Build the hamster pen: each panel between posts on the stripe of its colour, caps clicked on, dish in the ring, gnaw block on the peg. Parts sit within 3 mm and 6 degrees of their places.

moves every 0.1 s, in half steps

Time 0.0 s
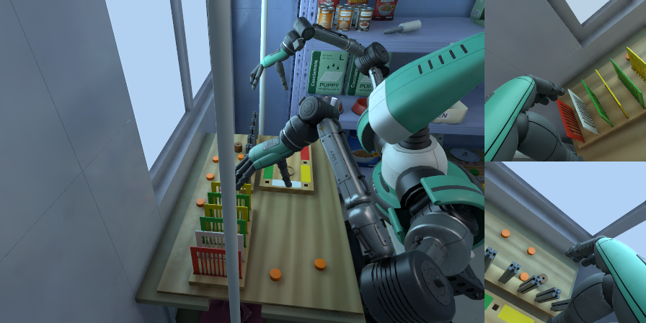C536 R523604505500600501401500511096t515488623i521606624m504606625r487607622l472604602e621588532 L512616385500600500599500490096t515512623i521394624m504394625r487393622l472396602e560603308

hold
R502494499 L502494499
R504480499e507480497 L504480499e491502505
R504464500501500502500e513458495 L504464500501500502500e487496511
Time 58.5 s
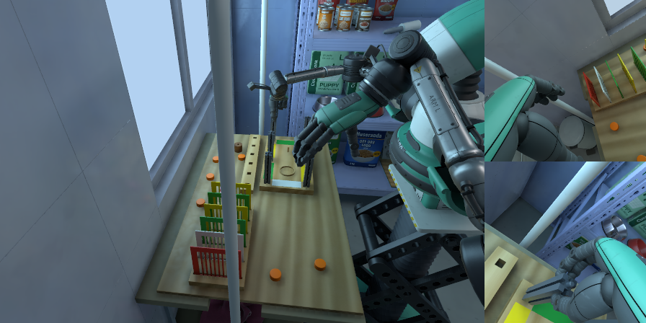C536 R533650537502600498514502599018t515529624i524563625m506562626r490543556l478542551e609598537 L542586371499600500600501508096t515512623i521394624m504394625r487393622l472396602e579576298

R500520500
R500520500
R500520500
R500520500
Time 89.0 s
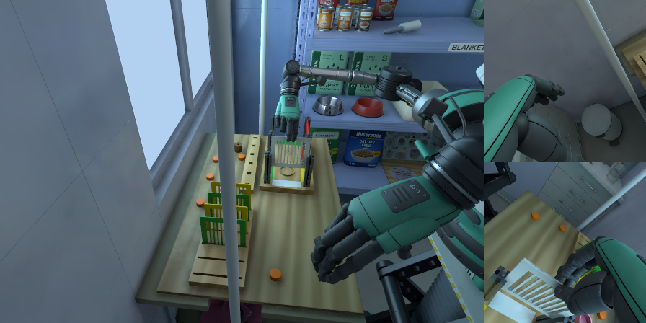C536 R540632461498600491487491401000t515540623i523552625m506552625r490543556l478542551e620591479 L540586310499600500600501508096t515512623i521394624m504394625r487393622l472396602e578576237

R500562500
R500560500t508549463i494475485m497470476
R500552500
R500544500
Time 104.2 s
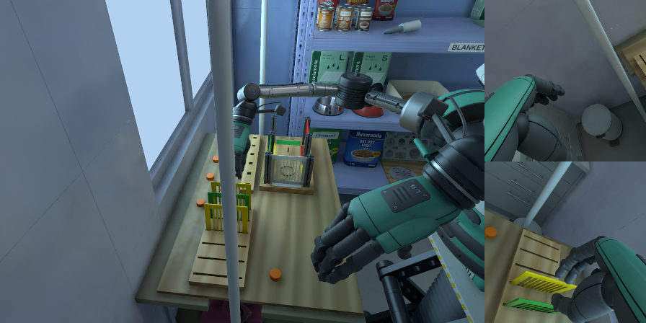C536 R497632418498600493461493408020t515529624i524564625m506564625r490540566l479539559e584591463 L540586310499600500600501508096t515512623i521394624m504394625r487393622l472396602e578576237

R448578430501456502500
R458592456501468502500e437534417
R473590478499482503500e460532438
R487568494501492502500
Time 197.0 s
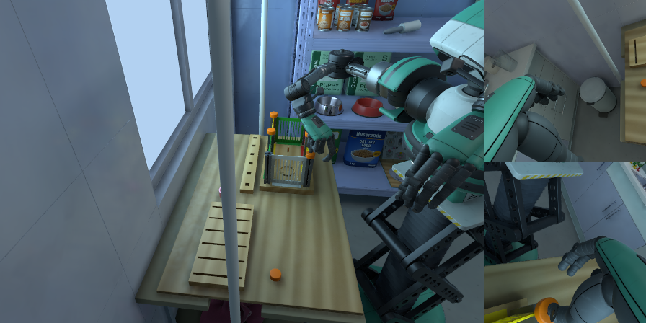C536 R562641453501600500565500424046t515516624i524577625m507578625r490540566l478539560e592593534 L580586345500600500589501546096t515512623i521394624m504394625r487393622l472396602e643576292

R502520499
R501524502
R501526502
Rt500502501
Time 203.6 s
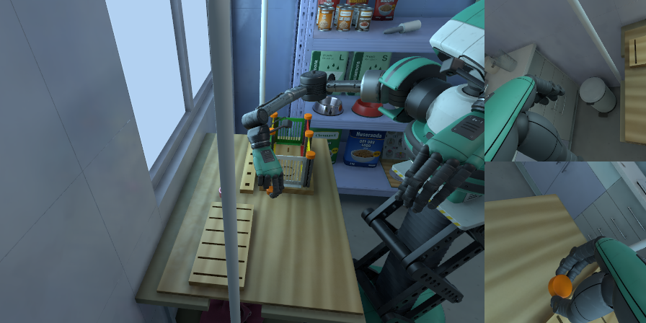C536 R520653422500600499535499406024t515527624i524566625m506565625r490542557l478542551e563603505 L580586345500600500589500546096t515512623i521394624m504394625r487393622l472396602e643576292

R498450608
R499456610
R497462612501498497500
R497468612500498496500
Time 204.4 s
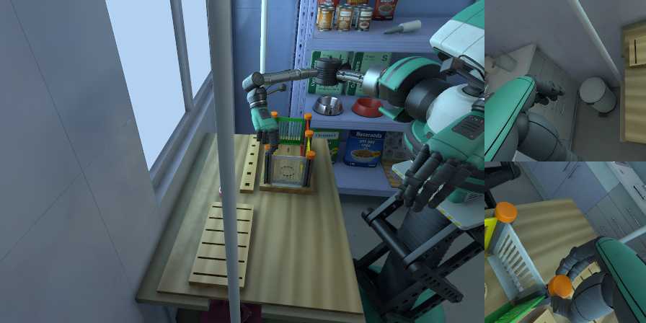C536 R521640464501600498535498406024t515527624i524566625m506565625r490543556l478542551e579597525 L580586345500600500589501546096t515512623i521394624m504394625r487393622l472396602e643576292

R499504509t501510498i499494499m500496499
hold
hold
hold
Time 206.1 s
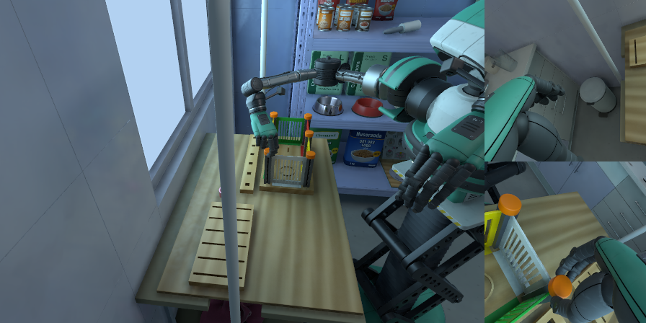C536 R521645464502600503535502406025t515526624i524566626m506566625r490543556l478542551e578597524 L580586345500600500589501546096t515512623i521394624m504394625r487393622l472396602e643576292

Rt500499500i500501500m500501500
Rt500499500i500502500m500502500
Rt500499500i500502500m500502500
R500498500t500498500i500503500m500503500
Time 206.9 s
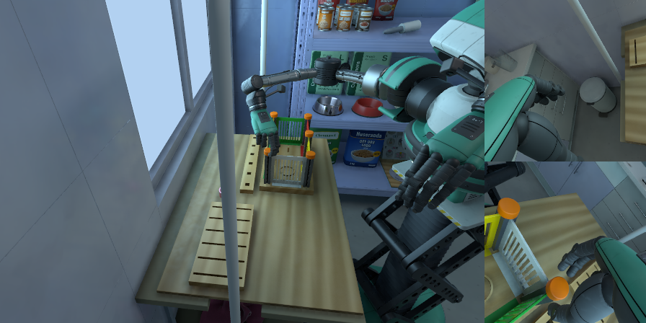C536 R521642464503600503535502406044t514517625i524576626m506576626r490541560l479540554e578597524 L580586345500600500589501546096t515512623i521394624m504394625r487393622l472396602e643576292

R507478485498500501500l500500502
R512486476496500501500t501500500r500500504l500500502
R515494471494500502500r500500502
R515500471494500502500r500500502l500500502
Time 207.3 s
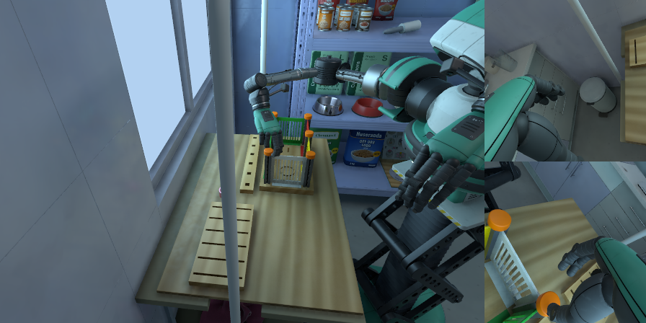C536 R523639459502600501536500407046t515516625i524577626m506577626r490540565l478540558e578596524 L580586345500600500589501546096t515512623i521394624m504394625r487393622l472396602e643576292

R508502482r500500501
hold
Rl501499501
hold
hold
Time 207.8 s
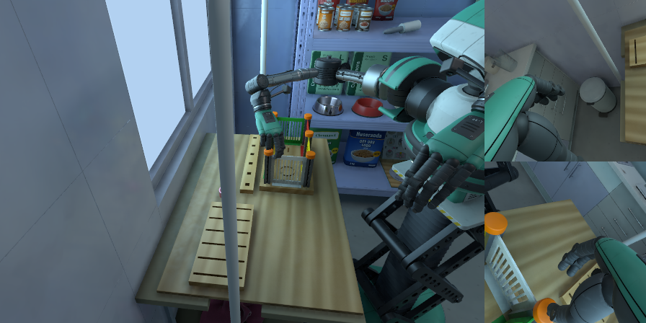C536 R524640457501600499535499406046t515516625i524577626m506577626r490540566l479539560e579597525 L580586345500600500589501546096t515512623i521394624m504394625r487393622l472396602e643576292

R502508499
R502516499
R501518502501500502500
R501522502
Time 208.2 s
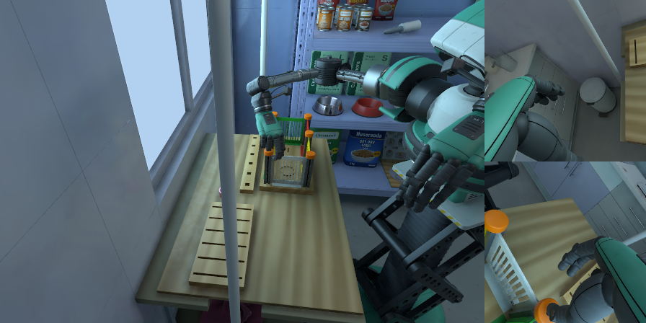C536 R524641457500600500535500406046t516516625i524577626m506577626r490540566l479539560e579597525 L580586345499600500589501546096t515512623i521394624m504394625r487393622l472396602e643576292

R499526503
R499528503t499501500
R500528504497500497500
Rt499502500
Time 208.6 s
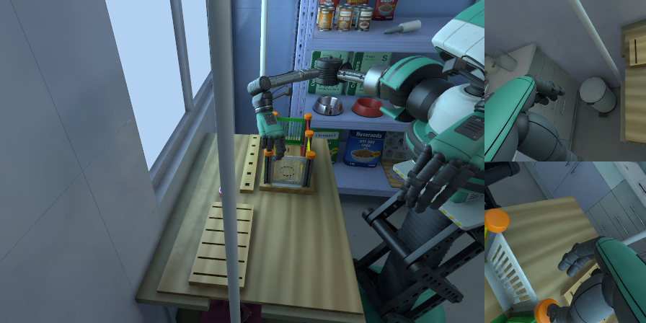C536 R525641457498600501535501406047t515515624i524577626m506577626r490540566l479539560e579597525 L581586345499600500589501546096t515512623i521394624m504394625r487393622l472396602e643576292

R497528503
hold
R499524503t500499501i500503500m500503500
R499512503t499492501i500508500m500508500
R497500503t500489501i500509500m500509500
R495486504495502498500t500488500
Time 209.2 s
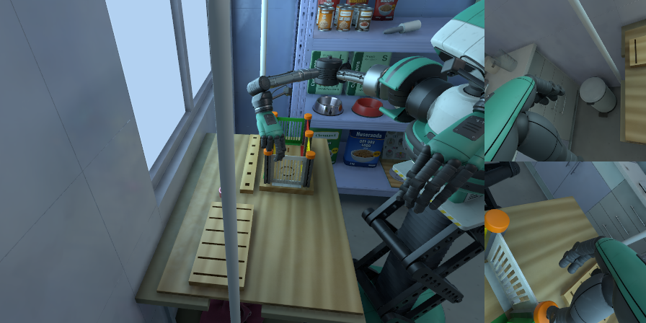C536 R524641457499600501535501406055t515513624i524583626m506583626r490540566l479539560e579597525 L580586345499600500589501546096t515512623i521394624m504394625r487393622l472396602e643576292

R491478504497506499500t500490500
R474482499497518499500t500499500
R455496494497534499500t500502500
R439518491500546500500t501504500e491496493
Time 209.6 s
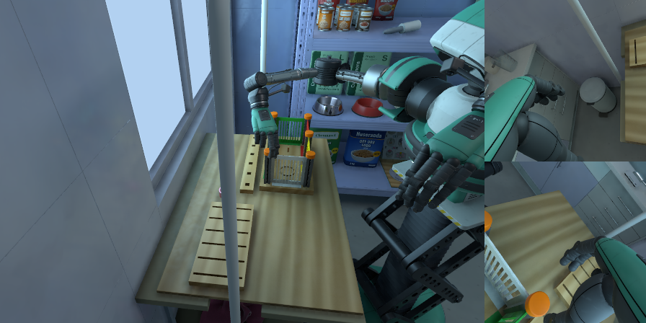C536 R520638457500600499526499403068t515503625i524587626m506587626r490540566l479539560e578597524 L580586345499600500589501546096t515512623i521394624m504394625r487393622l472396602e643576292

R428536491500552500500e490502491
R422552491500556500500t500501500
R422566491501556502500
R424576490501556502500
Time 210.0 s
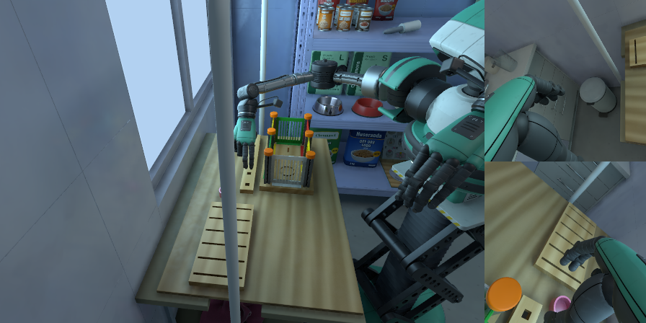C536 R504647456501600499486500401066t515506624i524587626m506587626r490540566l479539560e574599521 L580586345500600500589501546096t515512623i521394624m504394625r487393622l472396602e643576292

R426582490501556502500
R426584491501554502500
R433582491499550503500
R450568493499538503500e481516471
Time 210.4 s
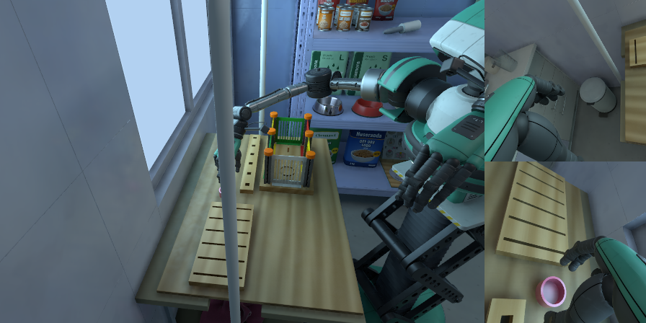C536 R486667454501600499445500417066t515506624i524587626m506587626r490540566l479539560e569605513 L580586345500600500589501546096t515512623i521394624m504394625r487393622l472396602e643576292

R473550495501522502500
R487524499501510504500
R498510501
hold
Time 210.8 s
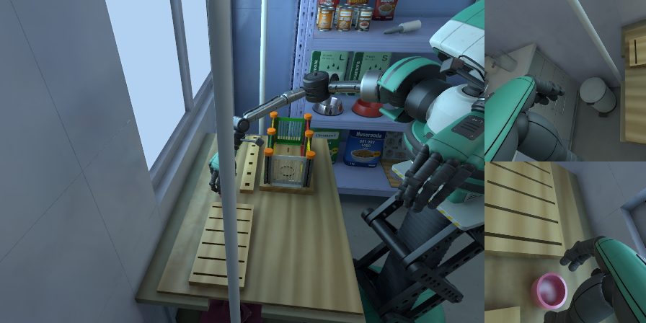C536 R482674454500600499436499423066t515506624i524587626m506587626r490540566l479539560e567606511 L580586345500600500589501546096t515512623i521394624m504394625r487393622l472396602e643576292

hold
R500514500
R502530499
R502534499
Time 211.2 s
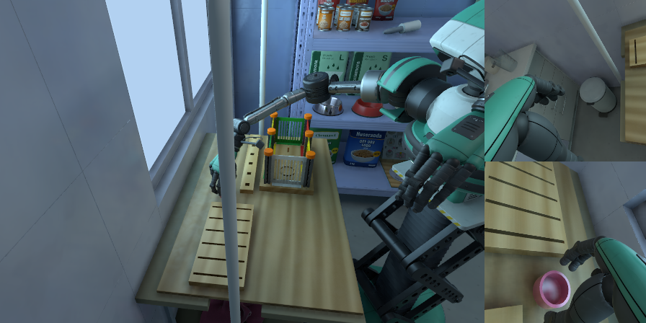C536 R483677454500600500437499423066t515506624i524587626m506587626r490540566l479539560e567608510 L580586345500600500589501546096t515512623i521394624m504394625r487393622l472396602e643576292

R500528500
R500516500
hold
hold
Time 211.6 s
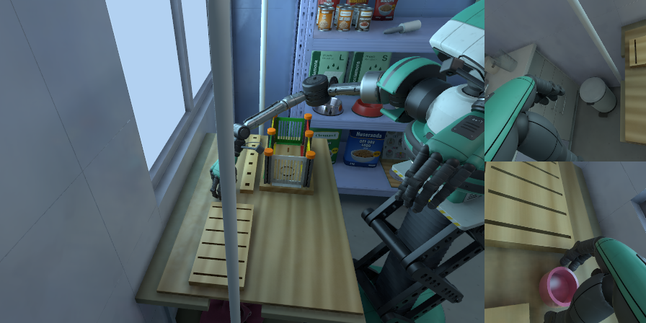C536 R483681454499600500437499423066t515506624i524587626m506587626r490540566l479539560e567609509 L580586345500600500589501546096t515512623i521394624m504394625r487393622l472396602e643576292

R500498500
Rt500502500i500499500m500497500
Rt500505500i500497500m500495500
Rm500495500
Rt500504500i500497500m500495500
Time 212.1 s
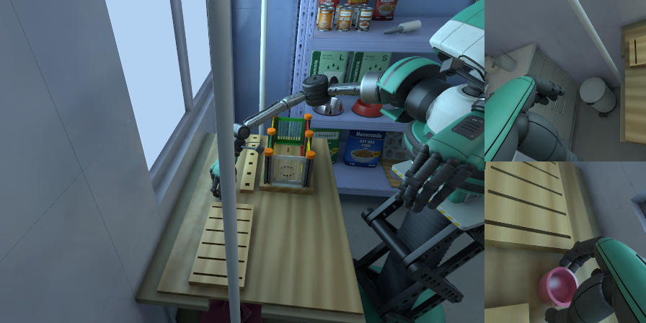C536 R482681454499600500437499423058t515510624i524584626m506582626r490540566l479539560e567609509 L580586345500600500589501546096t515512623i521394624m504394625r487393622l472396602e643576292

Rt500504500i500496500m500494500
Rt500504500m500494500
R500500500499500498500t500504500i500496500m500494500
Rt500499500i500495500m500499500
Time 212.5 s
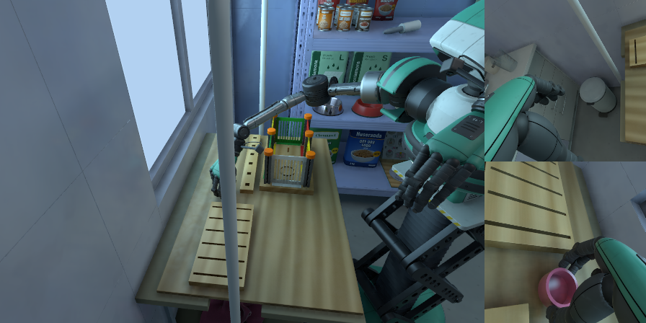C536 R482681454500600499437500423050t515513625i524580626m506577626r490540566l479539560e567609509 L580586345500600500589501546096t515512623i521394624m504394625r487393622l472396602e643576292

Ri500494499m500500499
Ri500494499
Ri500494500
Rt500506500i499498500m500497500
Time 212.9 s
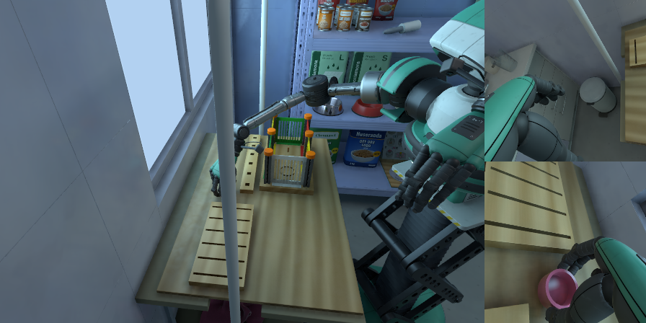C536 R482681454500600499437500423050t515511625i524574626m506577625r490540566l479539560e567609509 L580586345500600500589501546096t515512623i521394624m504394625r487393622l472396602e643576292

Rt501513499i499497499m500494499r500500497l500500498
Rt501518498i499495499m500493499
R500496500t501515498i499493499r500500497l501500497
R500478500t501515498i499491499m500492498r500500497
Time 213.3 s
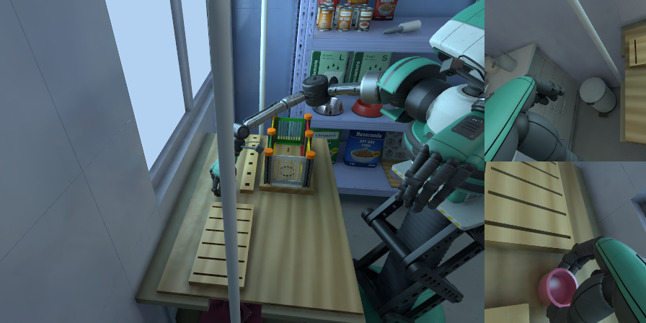C536 R483680454500600499437500423047t515514624i524575625m506576625r490540563l479539557e567609509 L580586345500600500589501546096t515512623i521394624m504394625r487393622l472396602e643576292

R502454499r500500497l501501497
R507422502503498501500r500500497
R514396503
R526384507500496500500r500501497l500500498
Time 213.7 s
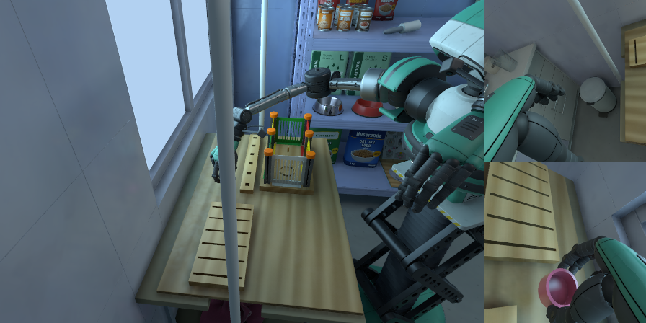C536 R485662454500600500437500422046t515514624i524575626m507575625r490540560l479540554e569604514 L580586345500600500589500546096t515512623i521394624m504394625r487393622l472396602e643576292

R541384508499494498500e526456540
R559394514499490498500e537458546
R576404520500488500500i499492499r499501498l500501498
R590422530500486500500
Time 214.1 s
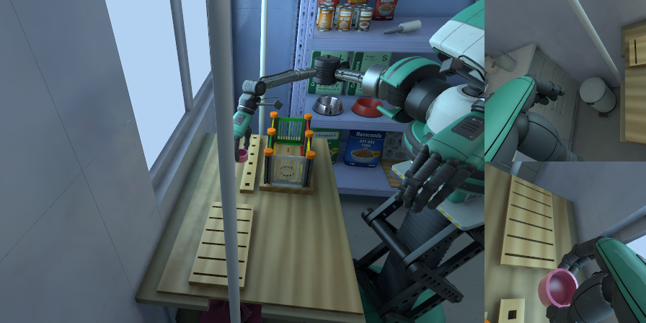C536 R496642457499600500442499418046t515514624i524575626m507575625r490541557l479540552e577595524 L580586345500600500589500546096t515512623i521394624m504394625r487393622l472396602e643576292

R601440537501484497500
R607458545501482497500r500502499l500501499
R608472553499480498500
R606492560499480496500
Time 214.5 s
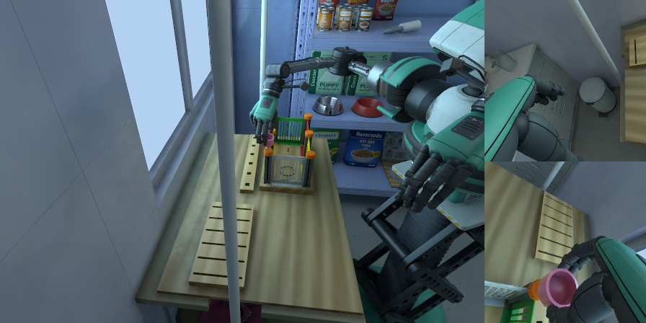C536 R522632467499600500455499411046t515514624i524575626m507575625r490543556l478542551e595591535 L580586345500600500589500546096t515512623i521394624m504394625r487393622l472396602e643576292

R602510566500480496500
R590540564501482497500e598490527
R572566556499486498500e583492516
R546578538499490498500e550492507
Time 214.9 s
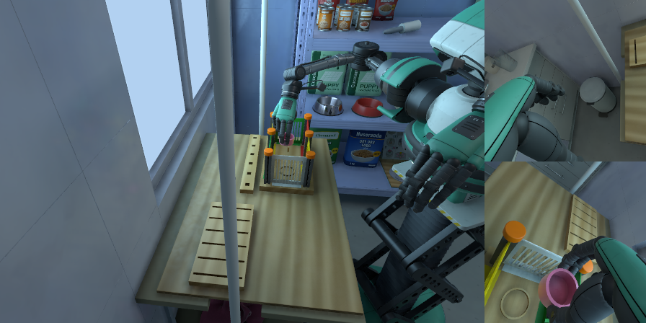C536 R540642479499600500465500406046t515514624i524575626m507575625r490543556l478542551e616588541 L580586345500600500589500546096t515512623i521394624m504394625r487393622l472396602e643576292

R524586519499494498500e516498503
R508598505e491504499
R503608501
R502596499
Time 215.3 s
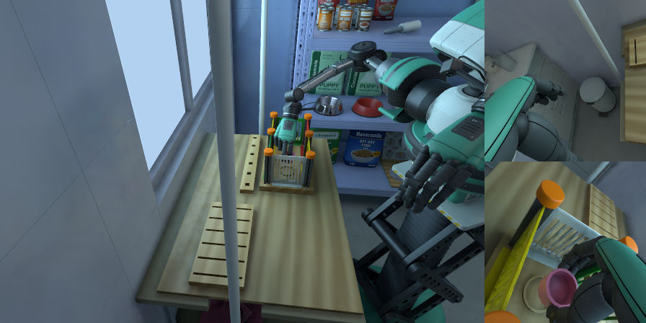C536 R542664481500600500467500406046t515514624i524575626m507575625r490543556l478542551e616588541 L580586345500600500589501546096t515512623i521394624m504394625r487393622l472396602e643576292

R499562498500500500500
R502532499
hold
hold
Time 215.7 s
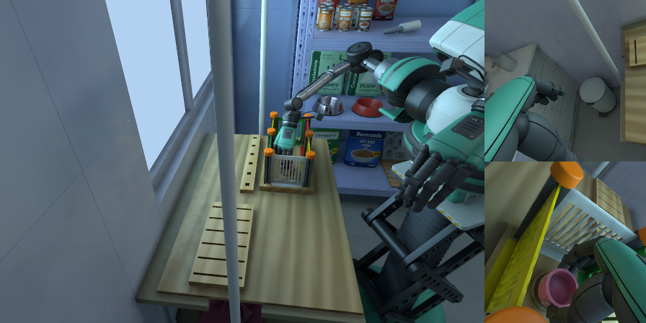C536 R542670481500600500466500406046t515514624i524575626m507575625r490543556l478542551e613589541 L580586345500600500589501546096t515512623i521394624m504394625r487393622l472396602e643576292

R500498500
hold
R499504498499500498500
R499508496
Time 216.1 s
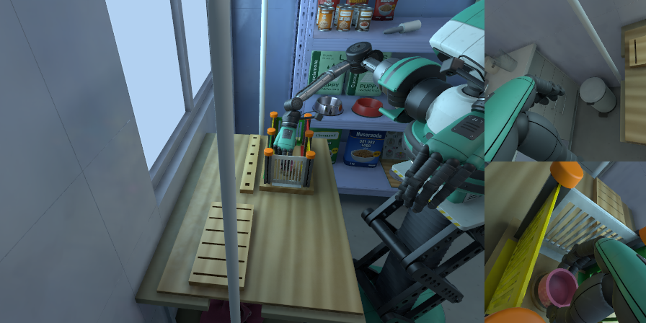C536 R542671480501600499466500406046t515514624i524575626m507575625r490543556l478542551e613589541 L580586345500600500589501546096t515512623i521394624m504394625r487393622l472396602e643576292

R500510496499500498500
R501510497499500498500
R500510500
R500510500
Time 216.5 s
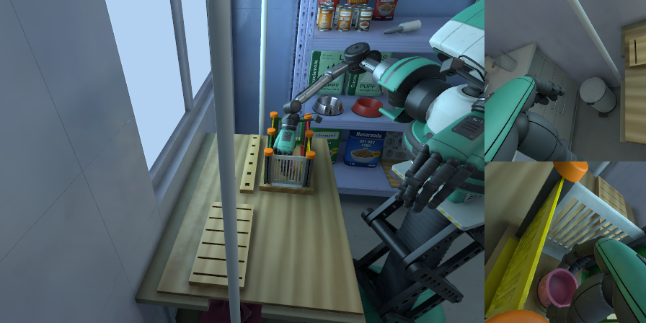C536 R542673480502600499466500406046t515514624i524575626m507575625r490543556l478542551e611590540 L580586345500600500589501546096t515512623i521394624m504394625r487393622l472396602e643576292

R500510500
R500510500
R502508499
hold
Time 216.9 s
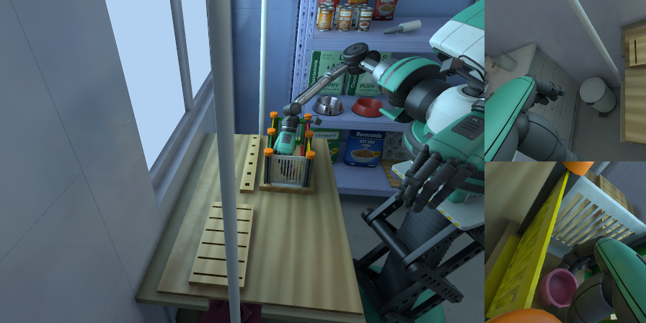C536 R542675480502600499466500406046t515513624i524575626m507575625r490543556l478542551e610590540 L580586345500600500589501546096t515512623i521394624m504394625r487393622l472396602e643576292

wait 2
R500500500t500508499i500496499m500496499
R500498500t499500500i500499500m500499500
Rt500499500i500501500m500501500
Rt500499500i500502500m500502500
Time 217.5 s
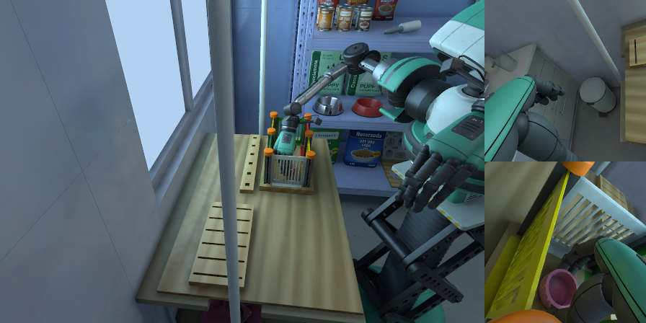C536 R542675480502600499466500406050t515511624i524576626m507576625r490543556l478542551e610590540 L580586345500600500589501546096t515512623i521394624m504394625r487393622l472396602e643576292

Rt500499500i500503500m500503500
Rt500498500i500503500m500503500
Rt500494500i500509500m500508500r500498504l500499503
R500498500t500496500
Rt500499500r500498507l501498506
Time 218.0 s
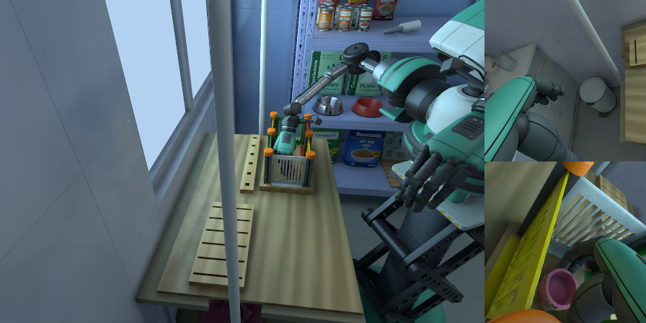C536 R542675480502600499466500406062t515507624i524584626m507584625r490542559l478541553e610590540 L580586345500600500589501546096t515512623i521394624m504394625r487393622l472396602e643576292

R500496500r500500504l500499504
R500480500r500500504l500500503
R499460503l500500502
R498436505r500500502
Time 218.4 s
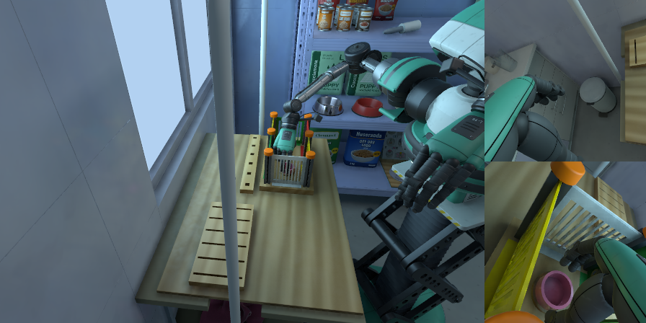C536 R542670480502600499466500406063t515508624i524586626m507585625r490541564l478540557e612589541 L580586345500600500589501546096t515512623i521394624m504394625r487393622l472396602e643576292

R495414508
R487400518500502500500r500499501l501500501
R476396533500506500500r500499501
R460408553500510500500e511504502
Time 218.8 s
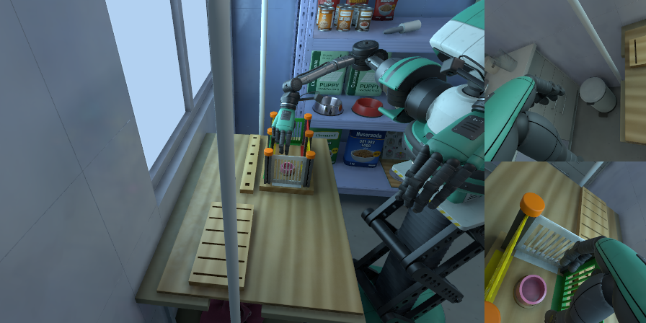C536 R539650484501600499465499406063t515508624i524586626m507585625r490540565l479540559e618587541 L580586345500600500589501546096t515512623i521394624m504394625r487393622l472396602e643576292

R448428567500514500500
R436456580500520500500l500499501
R428482587500524500500
R426506588502530499500
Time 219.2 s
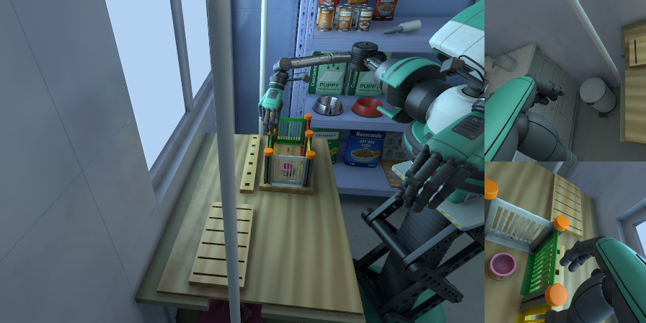C536 R528639499501600498454499411063t515508624i524586626m507585625r490540566l479539559e615588541 L580586345500600500589501546096t515512623i521394624m504394625r487393622l472396602e643576292

R427522585502534499500
R427534585501536502500
R427542583501540502500
R425548580503542501500
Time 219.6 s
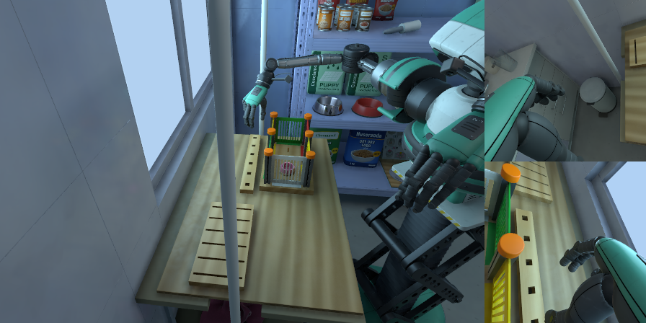C536 R511645520501600498430499429063t515508624i524586626m507585625r490540566l479539560e607590539 L580586345499600500589501546096t515512623i521394624m504394625r487393622l472396602e643576292

R426554575503544501500
R426562571503548501500
R426566564503550501500
R426572554503550501500
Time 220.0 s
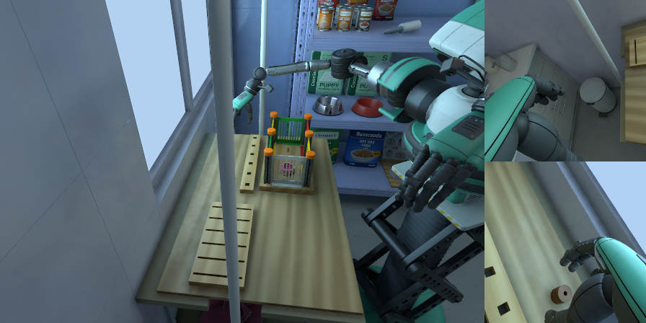C536 R495657536501600498410500457063t515508624i524586626m507585625r490540566l479539560e595594535 L580586345499600500589501546096t515512623i521394624m504394625r487393622l472396602e643576292

R430574541505546502500e433524463
R447564524505532502500
R467544508503520503500
R488528502
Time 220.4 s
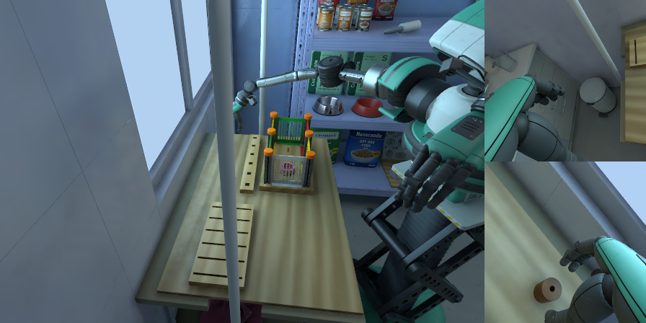C536 R484669543500600499402500479063t515508624i524586626m507585625r490540566l479539560e583599528 L580586345500600500589501546096t515512623i521394624m504394625r487393622l472396602e643576292

hold
hold
hold
R501516497t500503500i500498500m500497500
